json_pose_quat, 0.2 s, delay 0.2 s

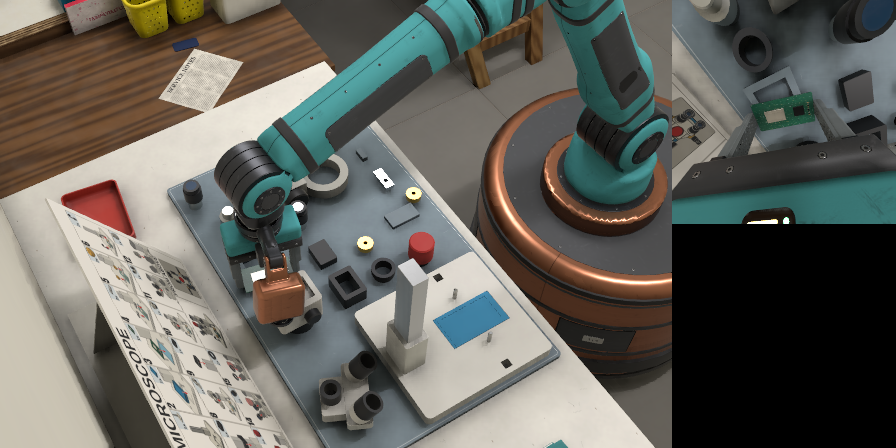R 870 26 27, 0 0 -100, -97 23 0, 79. Camera 1164 743 1183, -30 -51 -80, -85 53 -2
{"arm": {"position": [0.870, 0.026, 0.027], "rotation": [0.001, 0.621, -0.784, -0.001], "gripper": 0.079}}

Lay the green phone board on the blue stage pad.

{"arm": {"position": [0.870, 0.026, 0.046], "rotation": [0.000, 0.621, -0.784, -0.001], "gripper": 0.073}}
